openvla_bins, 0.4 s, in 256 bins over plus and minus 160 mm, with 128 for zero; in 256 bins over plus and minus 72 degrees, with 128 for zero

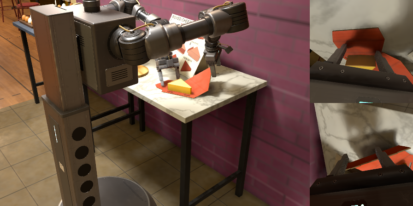R 301 -166 1602, 25 71 66, -37 70 -61, 76. L 81 -107 1685, 16 98 6, 94 -18 31, 79. Base. Camera 1497, -2 -89 -46

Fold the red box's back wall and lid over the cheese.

114 122 123 124 130 124 176 128 128 128 128 128 128 183 128 128 128
